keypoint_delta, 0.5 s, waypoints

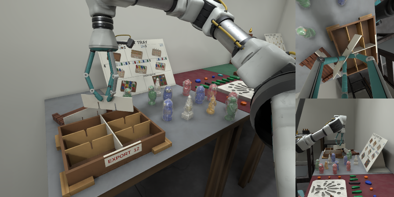R -137 200 453, -3 98 -18, -25 -18 -95, 10, tips 0 -4 198, 14 7 200, -14 7 201. Base. Camera 320, 0 41 91, 100 1 0

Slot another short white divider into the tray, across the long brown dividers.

R590511452480497488463499525t500507498i499494499m501494499 B500500500
